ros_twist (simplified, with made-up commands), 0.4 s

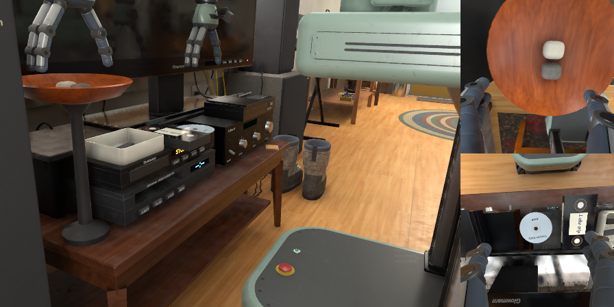R 539 -93 348, 0 0 -100, 0 100 0, 126, tips 0 -75 146, 12 74 147, -12 74 147. L 526 368 365, 0 0 -100, 0 -100 0, 126, tips 0 75 145, 12 -74 147, -12 -74 147. Camera -11 830 417, 42 -85 -30, -89 -46 4

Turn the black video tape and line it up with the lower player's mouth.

right_twist: {linear: {x: 0.000, y: -0.002, z: -0.044}, angular: {x: 0.00, y: 0.00, z: 0.00}}
right_gripper: {position: 0.126}
right_thumb: {thumb_x: 0.000, thumb_y: 0.000, thumb_z: 0.000}
right_index: {index_x: 0.000, index_y: 0.000, index_z: 0.000}
right_middle: {middle_x: 0.000, middle_y: 0.000, middle_z: 0.000}
left_twist: {linear: {x: 0.001, y: -0.001, z: 0.001}, angular: {x: 0.00, y: 0.00, z: 0.00}}
left_gripper: {position: 0.126}
left_thumb: {thumb_x: 0.000, thumb_y: 0.000, thumb_z: 0.000}
left_index: {index_x: 0.000, index_y: 0.000, index_z: 0.000}
left_middle: {middle_x: 0.000, middle_y: 0.000, middle_z: 0.000}
